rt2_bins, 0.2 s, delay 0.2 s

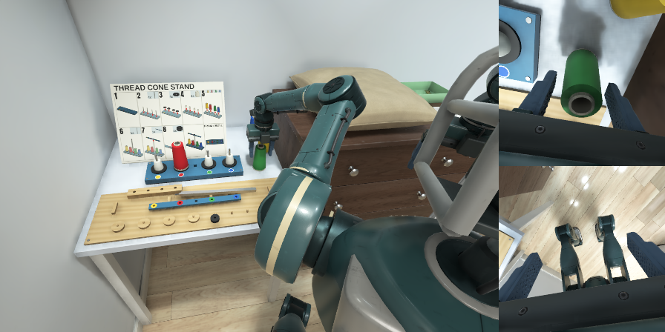R 352 -21 1064, 0 0 -100, 0 -100 0, 110. L 459 475 834, 0 0 -100, 64 -77 -1, 63. Base. Camera -216 168 1417, 66 35 -66, 50 -87 4

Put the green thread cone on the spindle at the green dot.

0 128 128 128 128 128 128 0 128 128 128 128 128 128 164 128 128 128
